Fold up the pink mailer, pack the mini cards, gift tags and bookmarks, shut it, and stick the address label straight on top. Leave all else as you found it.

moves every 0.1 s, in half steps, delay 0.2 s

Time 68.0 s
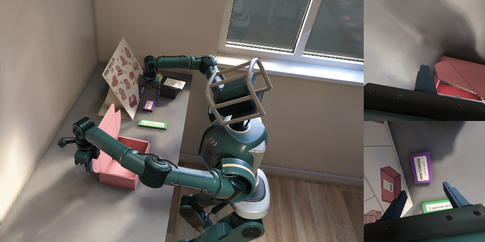C539 R480773628500600500600500491082e553719637 L433750472500600500520500598000e495701432

hold
R499500498501500502500
R500500500
hold
hold
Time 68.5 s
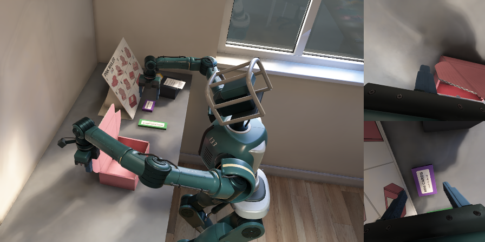C539 R480777634501600500599499486082e554721638 L433750472500600500520500598000e495701432

R499500498
R499500498 L502498499
R499500498 L501498497
hold
hold
R500506500
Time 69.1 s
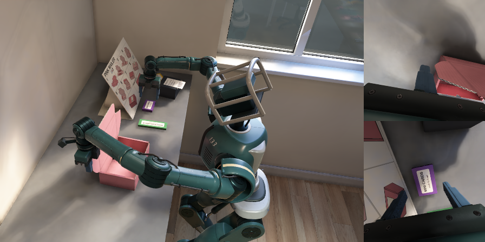C539 R480777634500600500599500486082e554721638 L433749472500600500520500598000e496701432

R502534499500502500500
R502564499500506500489
R502572499e498510501
R502560499
R499532498
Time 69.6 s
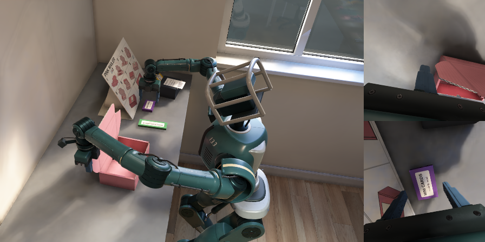C539 R480784634501600500599499484077e554723638 L433749472500600500520500598000e496701432

hold
hold
R500500500500500500483
hold
hold
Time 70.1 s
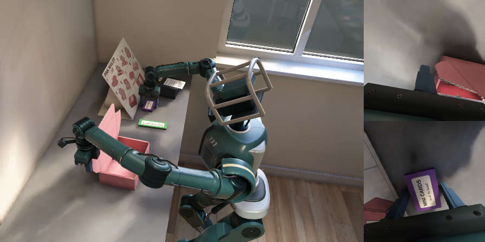C539 R480792633500600500599500484071e553724638 L433749472500600500520500598000e496701432

hold
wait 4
R501500502
hold
hold
hold
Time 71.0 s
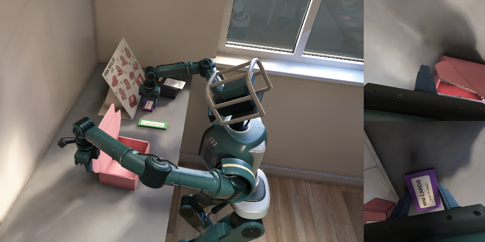C539 R480792634501600500599499484057e553724638 L433749472500600500520500598000e496701432

R500458500
R500416500
R501400496
R501406489500498500500
R500422462500490500500e494472494
R501444432499482498500
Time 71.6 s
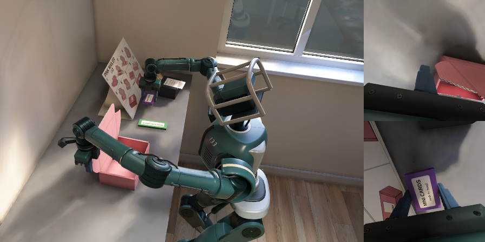C539 R480778633500600500599500484057e555722638 L433749472500600500520500598000e496701432

R500472411501478497500 L500500500
R500494399500476500500
R501504394500474500500
R501504394500474500500e467480484
R499506395497474499500e461472477
